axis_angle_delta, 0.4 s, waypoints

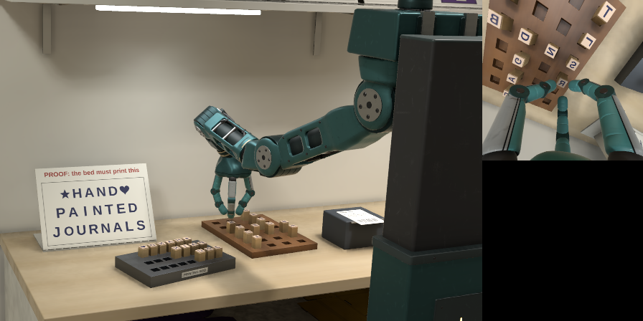R 637 54 75, 0 0 -100, -7 100 0, 25, tips 0 -21 153, 18 10 152, -18 10 153. Base. Camera -1148 892 649, 88 -42 -22, -42 -90 5

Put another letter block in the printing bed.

position: 0.0 0.1 -3.0; rotation: -0.14 0.68 0.72 0.7; gripper: 2.5; thumb: 0.0 0.0 0.0; index: 0.0 0.0 0.0; middle: 0.0 0.0 0.0
base: 0.0 0.0 0.0
